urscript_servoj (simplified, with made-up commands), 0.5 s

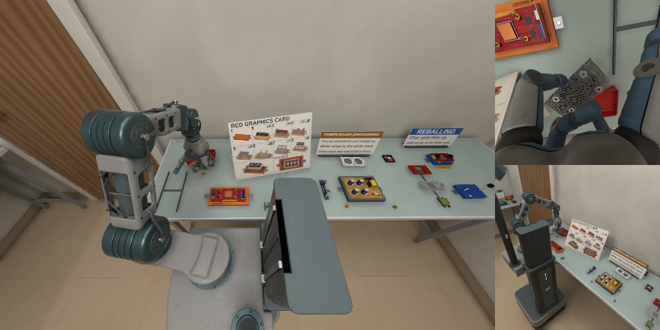R joints 11 87 25 101 -1 53 -44, 166 -427 115, 1 -1 -100, 59 -81 1, 54, tips 0 -38 157, 127 0 135, 0 35 158, 23 0 99. Torso joints 582. Base. Head -90 52. Camera -60 88 747, 0 -62 -79, -100 0 0
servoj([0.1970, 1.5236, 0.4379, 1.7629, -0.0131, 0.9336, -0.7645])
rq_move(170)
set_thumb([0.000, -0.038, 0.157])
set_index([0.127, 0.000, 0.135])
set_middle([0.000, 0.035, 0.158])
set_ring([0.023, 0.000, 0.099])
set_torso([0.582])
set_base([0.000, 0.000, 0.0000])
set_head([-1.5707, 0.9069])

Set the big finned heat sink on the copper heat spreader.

servoj([0.1817, 1.8206, 0.3155, 2.0403, -0.0050, 0.7844, -0.6550])
rq_move(193)
set_thumb([0.000, -0.033, 0.156])
set_middle([0.000, 0.026, 0.155])
set_base([0.000, 0.000, -0.0002])
